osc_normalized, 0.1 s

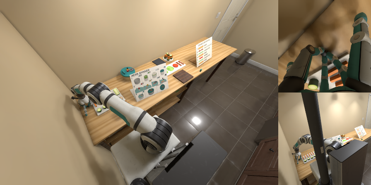R 725 267 865, 1 6 -100, -8 -99 -6, 11, tips 0 -15 146, 105 -34 136, 7 10 146, -8 11 146, -105 -34 136. Base. Camera 4 144 1740, 50 -36 -79, -59 -81 0

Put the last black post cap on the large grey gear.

[-0.002, -0.002, 0.025, 0.000, 0.000, 0.000, 1.00, 0.000, 0.000, 0.000, -0.009, 0.003, 0.004, 0.000, 0.000, 0.000, 0.000, 0.000, 0.000, 0.000, 0.000, 0.000, 0.000, 0.000, 0.000]
